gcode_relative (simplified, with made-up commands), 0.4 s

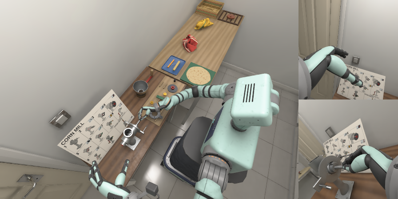R 473 135 173, 0 98 -21, 100 0 1, 0, tips 11 33 104, 18 39 104, 4 41 105. L 369 417 516, 61 -61 -50, -77 -60 -22, 81, tips 13 10 103, 18 -89 104, 3 -89 105. Base. Camera 244 391 982, 27 -43 -86, -85 -53 0

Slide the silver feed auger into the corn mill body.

T1 G91 G1 X0.2 Y17.4 Z-1.1
T2 G91 G1 X0.0 Y0.7 Z-0.2
